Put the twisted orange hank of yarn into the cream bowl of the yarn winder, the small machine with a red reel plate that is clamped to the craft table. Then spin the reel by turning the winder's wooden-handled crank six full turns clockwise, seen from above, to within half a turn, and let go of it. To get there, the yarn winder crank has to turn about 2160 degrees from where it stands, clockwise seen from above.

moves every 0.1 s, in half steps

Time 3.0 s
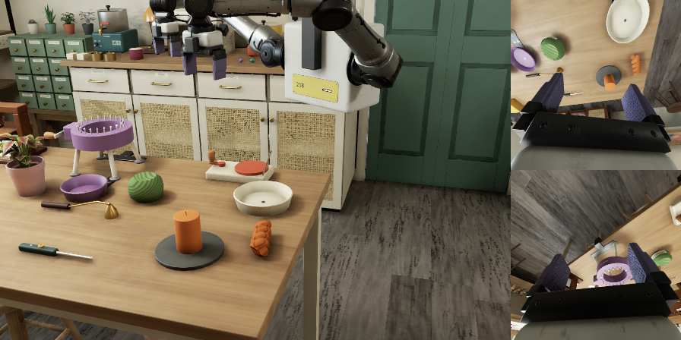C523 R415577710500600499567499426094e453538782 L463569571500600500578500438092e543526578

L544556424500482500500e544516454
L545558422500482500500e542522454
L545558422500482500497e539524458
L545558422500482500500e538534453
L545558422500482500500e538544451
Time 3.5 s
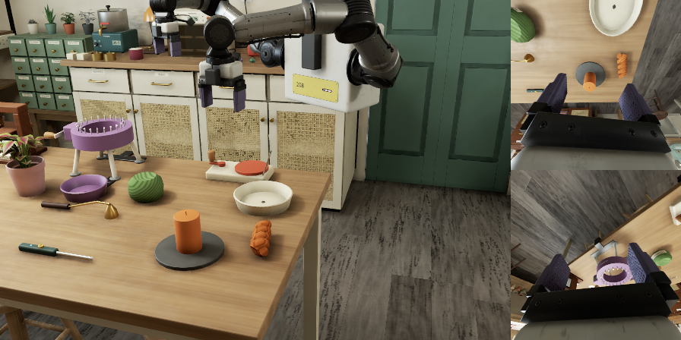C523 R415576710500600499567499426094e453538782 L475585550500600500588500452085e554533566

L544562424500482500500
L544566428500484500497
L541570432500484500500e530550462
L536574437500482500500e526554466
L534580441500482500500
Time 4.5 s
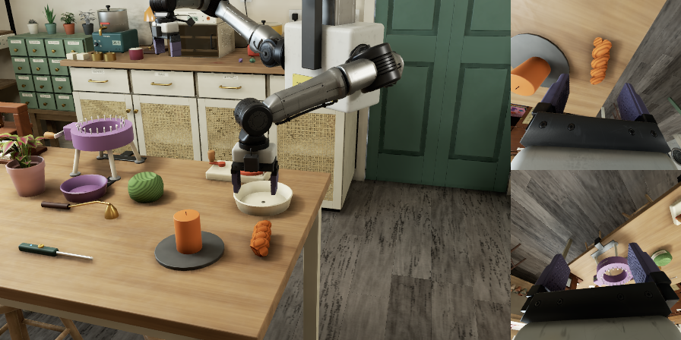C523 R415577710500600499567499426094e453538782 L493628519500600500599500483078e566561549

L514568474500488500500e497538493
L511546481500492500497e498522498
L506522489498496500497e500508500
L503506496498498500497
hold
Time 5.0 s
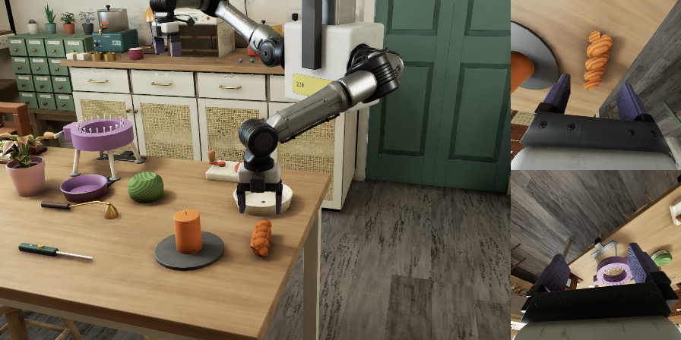C523 R415576710500600499567499426094e453537782 L495637515500600500599500489075e566567549

hold
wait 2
L500518502
L498536502502502500500
L499558504
L499568506500502500500
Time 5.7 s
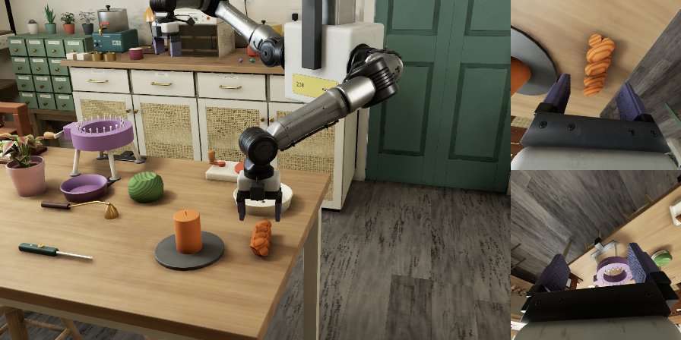C523 R415577710500600499567499426094e453538782 L495644516500600501599500487075e565571548

L499566504
L498554502500500502460
L498542500500500502460
L500534500500500500460
L500520500
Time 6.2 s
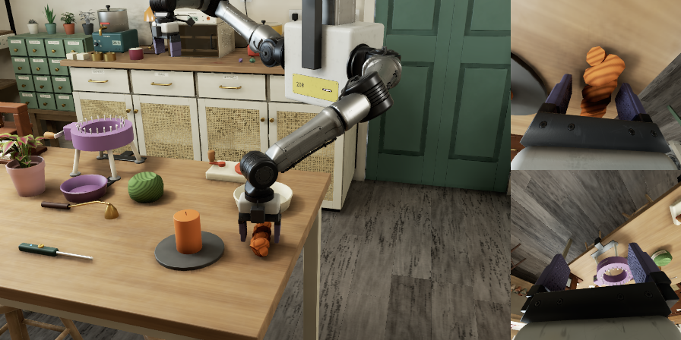C523 R415577710500600499567499426094e453537782 L495658516500600500599500487066e562579549

L500506500500500500460
L500498500500500500460
L500498500500500500460
L500500500500500500460
hold
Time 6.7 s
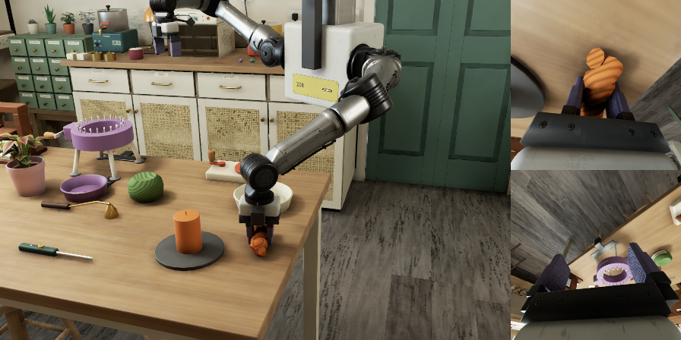C523 R415577710500600499567499426094e453538782 L495658516500600500599500487032e562579549

hold
hold
L500486500
L500470500
L500450502
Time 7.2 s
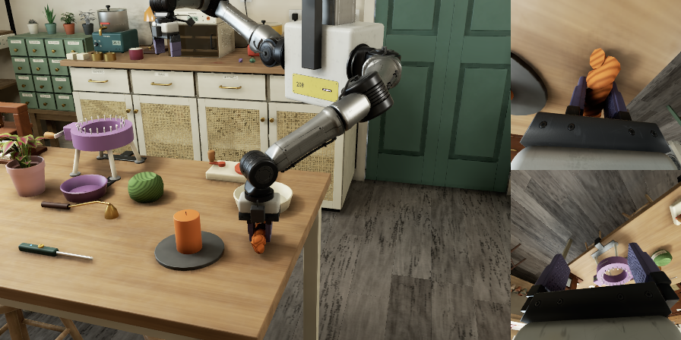C523 R415577710500600499567499426094e453538782 L495655516500600500599500487028e563578549

L501438508
L501434520e518450499
L501442531
L501460531
L502476525
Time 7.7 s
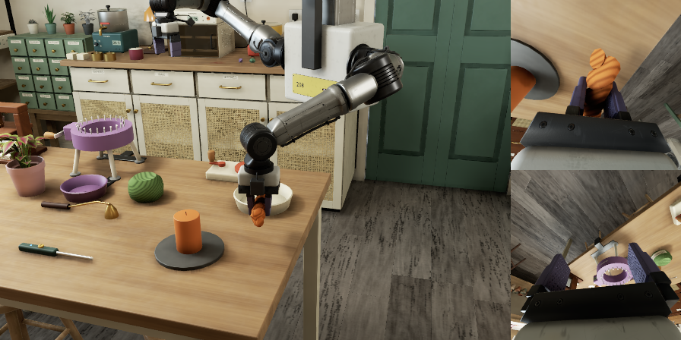C523 R415577710500600499567499426094e453538782 L495640522500600500599500487028e567567548

L502488514
hold
hold
hold
L501500520500512500500
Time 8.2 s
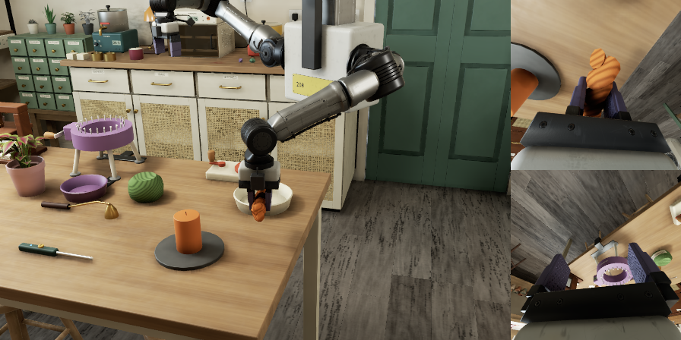C523 R415577710500600499567499426094e453538782 L495639524500600500599500486028e568566548

L503500545500524500500
L503500573498538500500
L504500594500550500500
L506500604500556500500e510480502
L507498608500558500500e501478504
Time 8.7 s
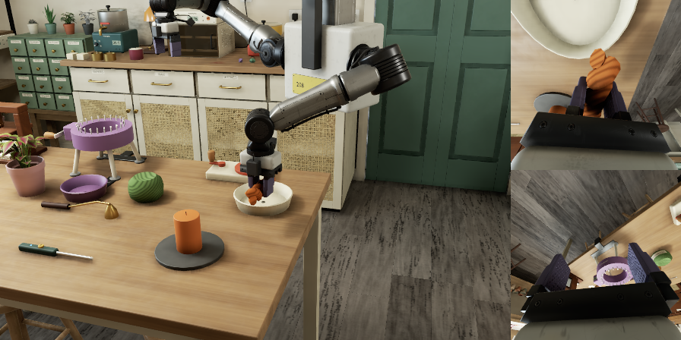C523 R415577710500600499567499426094e453538782 L497639547500600499585500447028e572562548

L505500610502558500500
L503504608502558498500
L504522594500558498500
L503542573500554500500
L502560539502534500500e473528502
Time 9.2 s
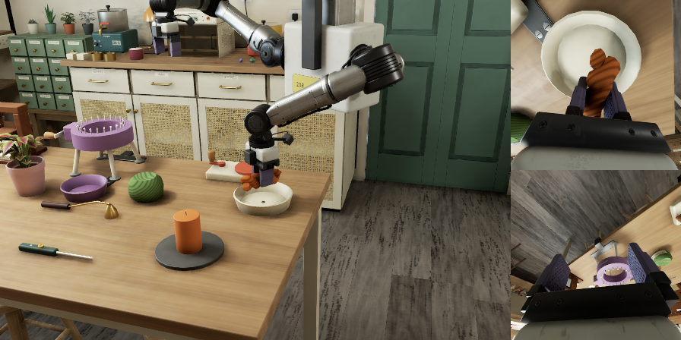C523 R415577710500600499567500426094e453538782 L497645571500600500548500412028e568561549

L502568512502514500500e478532501
L500558500500504500500
L500540500
L500520500
L500508498500500500527
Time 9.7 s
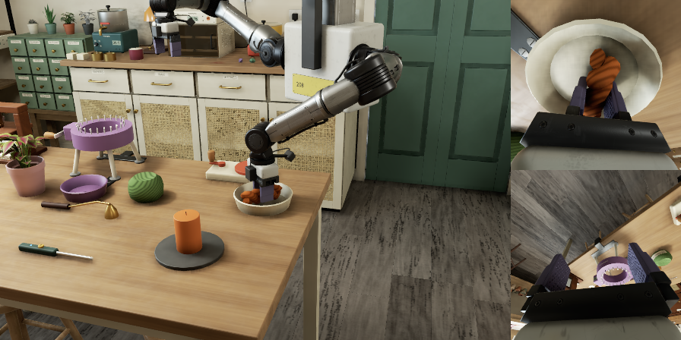C523 R415577710500600499567500426094e453538782 L498657571500600500544500410028e564568549

hold
hold
hold
hold
hold
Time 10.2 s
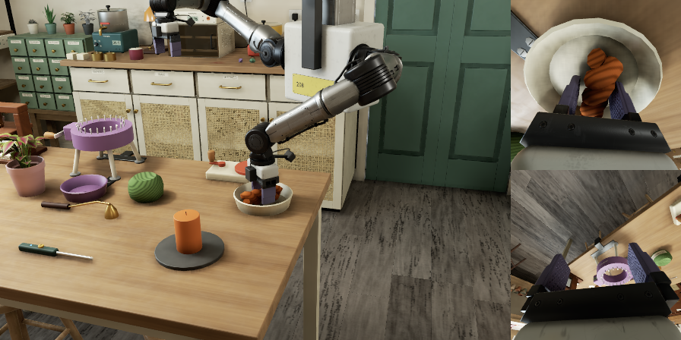C523 R415577710500600499567499426094e453538782 L498657571500600500544500410053e564568549

hold
hold
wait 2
L500478500
L500454500
L500426500500506502500
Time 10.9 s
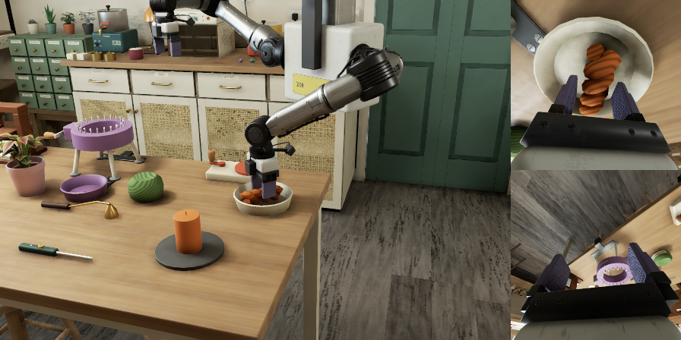C523 R415577710500600499567499426094e453538782 L498650571500600500544500410055e565566549

L497410504500512500500
L484412522500520500500e498450512
L469430546500528500497
L450460571500530500500
L440488586500530498500
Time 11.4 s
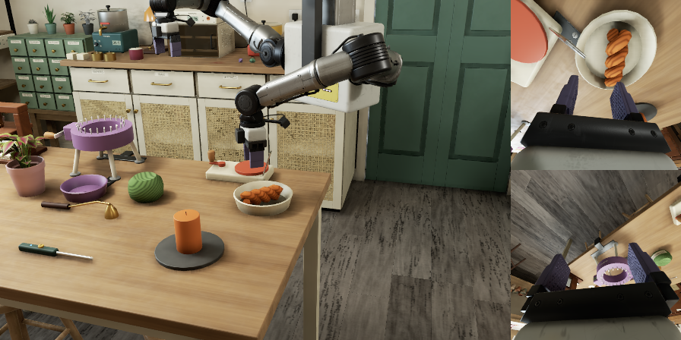C523 R415577710500600499567499426094e453538782 L490633583500600500523500403052e562555552

L435502591500530498500e413498539
L435502591500530500500e414502543
L437502591500530502500e416508547
L437502591502530500500e419508552
L437502591502532500500
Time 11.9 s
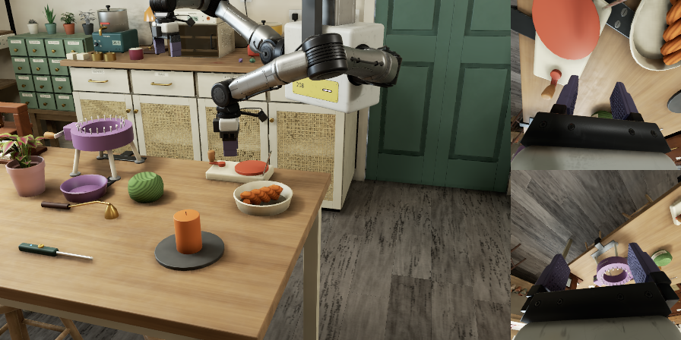C523 R415577710500600499567500426094e453538782 L472633607501600500495500400052e538556565

L437502589500530502497
L438504587500530502500
L443504582500528500500
L455502566500522500500
L469500544500514502500e467502539
